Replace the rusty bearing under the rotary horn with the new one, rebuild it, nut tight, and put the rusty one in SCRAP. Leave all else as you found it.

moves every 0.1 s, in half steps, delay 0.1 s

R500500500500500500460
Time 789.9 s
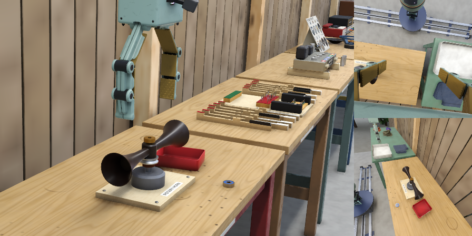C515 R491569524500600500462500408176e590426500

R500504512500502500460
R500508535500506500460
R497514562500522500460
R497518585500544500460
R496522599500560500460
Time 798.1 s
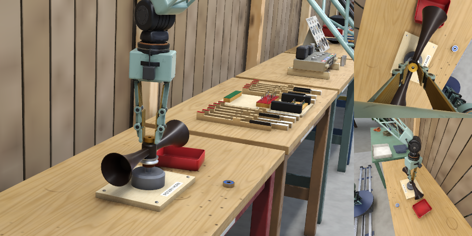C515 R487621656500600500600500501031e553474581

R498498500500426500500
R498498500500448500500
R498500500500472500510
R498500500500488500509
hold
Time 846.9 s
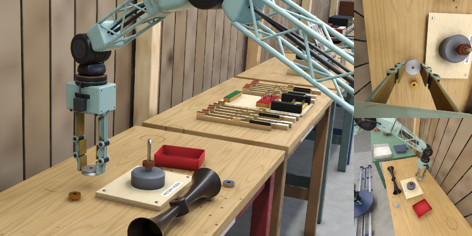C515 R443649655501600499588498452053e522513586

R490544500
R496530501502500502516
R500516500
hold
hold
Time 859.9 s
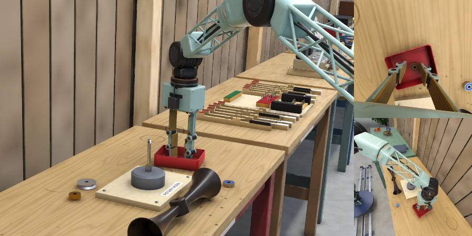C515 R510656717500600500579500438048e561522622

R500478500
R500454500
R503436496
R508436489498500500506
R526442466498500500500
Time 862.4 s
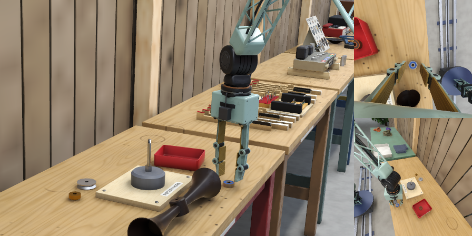C515 R548653671500600500579500438054e580478603

R500528500
R500514500
hold
hold
R500500500500500500468
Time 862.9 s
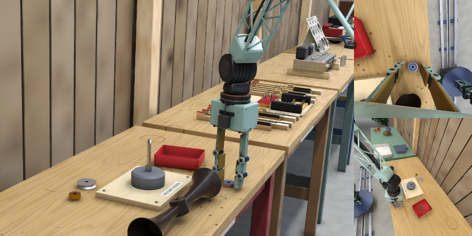C515 R548657671500600500579500438054e579481604

hold
hold
hold
hold
hold
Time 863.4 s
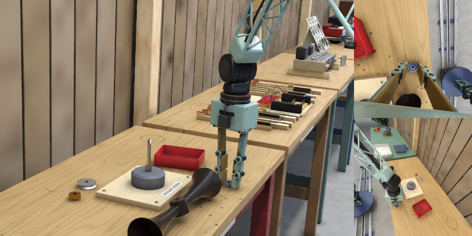C515 R548657671500600500579500438034e579481604

hold
hold
R496480499
R488458498
R471436491
R452430487
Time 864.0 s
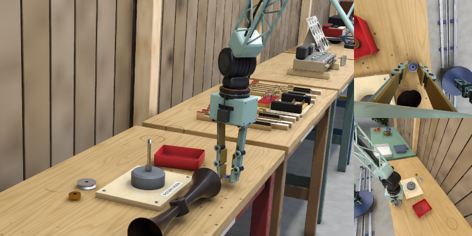C515 R545649671500600500579501438034e579476600

R438428485
R430428483
R424434480
R420436480
R418442481
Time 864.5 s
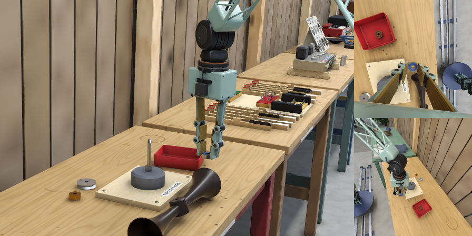C515 R526630666501600501579500438034e572469589

R416444481
R414448478
R412450478
R411456478
R411462478
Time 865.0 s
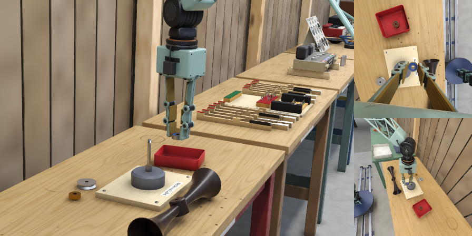C515 R504617660501600500579499438034e564468582

R418480479
R432496482
R457518490
R480528496
R496520499
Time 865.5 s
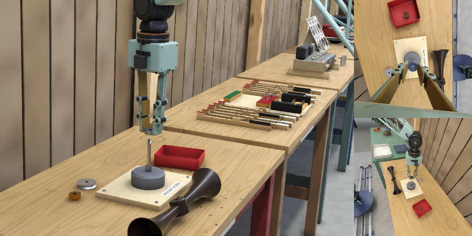C515 R486616656501600500579499438034e554473579

R502506500
hold
hold
R500508500
R500516500
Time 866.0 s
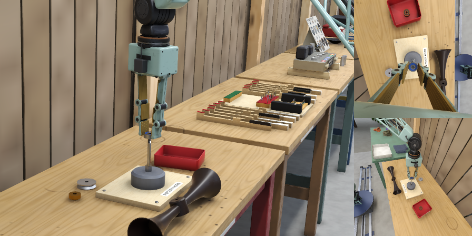C515 R487617656500600500579500438034e554473580

R500522500
R500522498
R500526498
R500534500
R500538500
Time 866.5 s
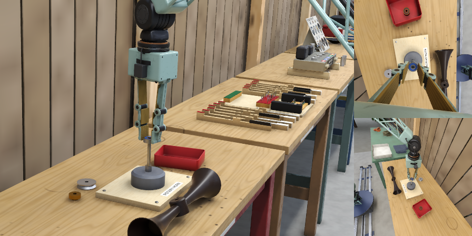C515 R487621656500600500579500438034e553474581

R500536500500500500512
R500526500
hold
hold
hold
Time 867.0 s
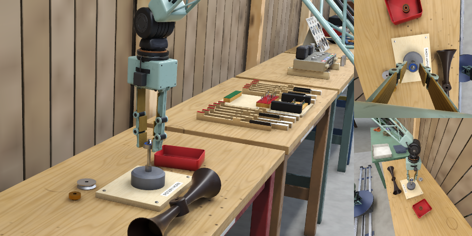C515 R487626656500600500579500438046e552477582

R502498500
R500498500
R500484500
R500468500
R500462500
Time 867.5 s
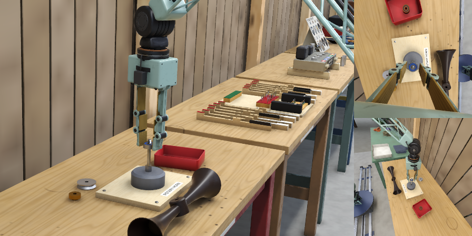C515 R487623656500600500579500438046e553475581

R500466500
R500482498
hold
hold
R500500500500500500472
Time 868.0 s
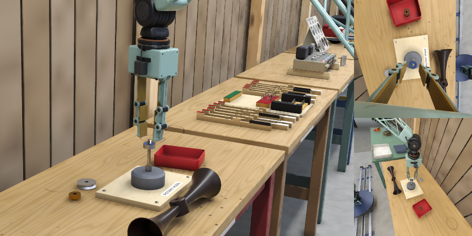C515 R487618656500600500579500438046e554473580

hold
hold
hold
hold
hold
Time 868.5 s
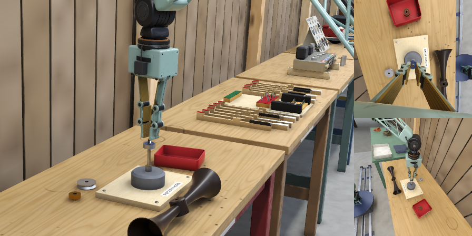C515 R487618656500600500579500438018e554473579

R500510500
R500526500
R500540502
R500546502
R500548500
R500560500
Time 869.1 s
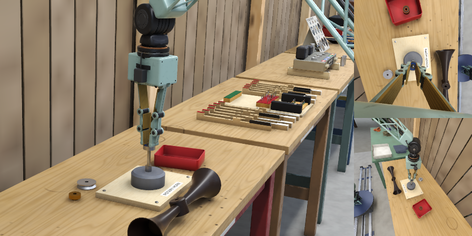C515 R487625656500600500579500438018e552476582

R500558500
R500550500
R500544500
R500538500
R500530500
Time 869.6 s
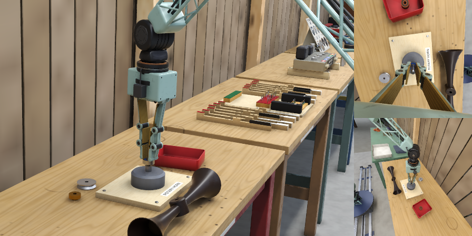C515 R487635656500600500579500438018e550480584

R500522500
hold
hold
R500526500
R500528500
hold
R500530500
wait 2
R500508500
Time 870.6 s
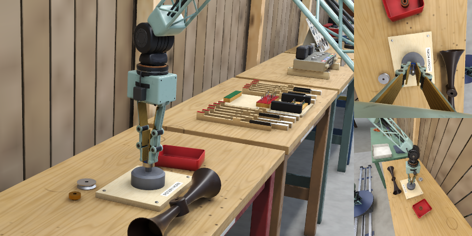C515 R487636656500600500579500438018e549481585

R500484500
R500456500
R500434500
R500430500
R500432500
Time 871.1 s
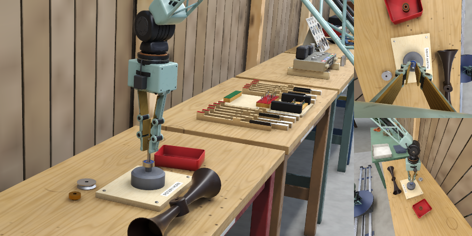C515 R487626656500600501579501438018e551477582

R494432501
R484438499498504500540
R460464499498508498540
R433492500500512498540
R413526498500516500540
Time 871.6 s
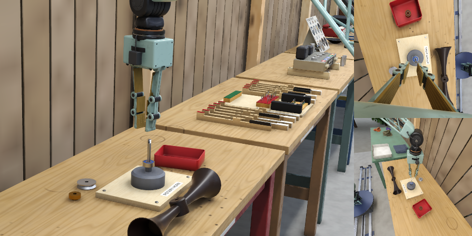C515 R479612656500600500575500434044e550474578

R407550497500518500530
R407566499500518500500
R411574498500518502500
R417578497502518502500
R423582498503518505500
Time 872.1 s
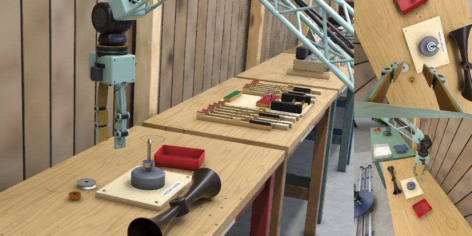C515 R457626655502600499564498423074e536491582

R431588500503516505500
R443586498501516504500
R462574499501512504500
R480556500
R492528499
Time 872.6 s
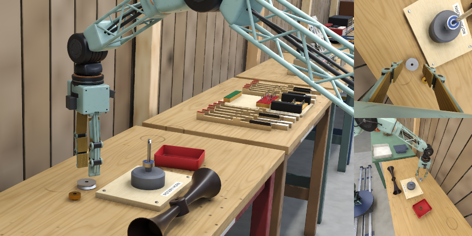C515 R442647655501600499553499415074e523511585

hold
hold
hold
R500518500
R500534500
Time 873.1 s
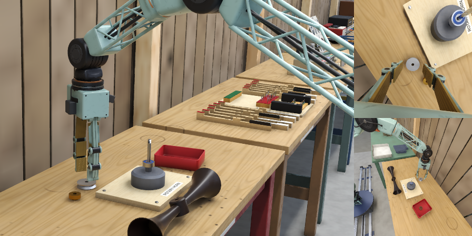C515 R442650655500600500553500415074e522513586

R498540502
R500530500
R500516500
hold
hold
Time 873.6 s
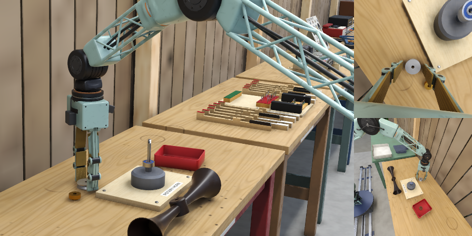C515 R442657655500600500553500415074e521517587

R500500500500502500468
hold
hold
hold
hold
